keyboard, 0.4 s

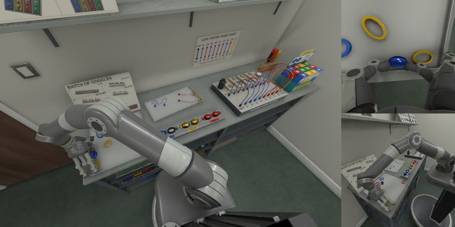R -482 754 273, 19 98 0, 32 -6 -95, 36, tips 0 -31 158, 30 117 164, 0 28 160, -30 117 163. Base. Camera 1592, 0 78 62, 100 0 0

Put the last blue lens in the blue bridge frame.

> r23 s1 x15 thumb 0 2 -1 index 0 -10 6 middle 0 -2 -1 ring 0 -9 6
